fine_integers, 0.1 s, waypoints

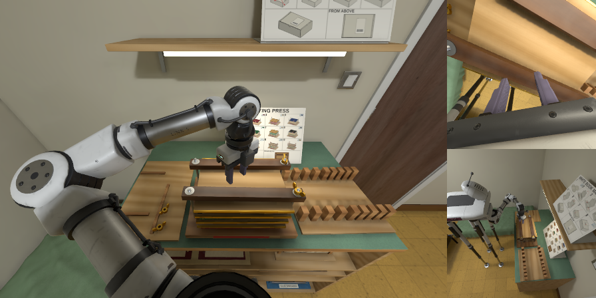R 575 -39 253, 0 -1 -100, 62 -78 1, 44. Base. Head 0 39. Camera 256 0 613, 78 0 -63, 0 -100 0
57540,-3944,25274,29579,10353,10,4417,0,0,0,-2,6798

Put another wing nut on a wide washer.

58301,5561,25366,26792,16496,-16,2702,45,15,0,111,6842
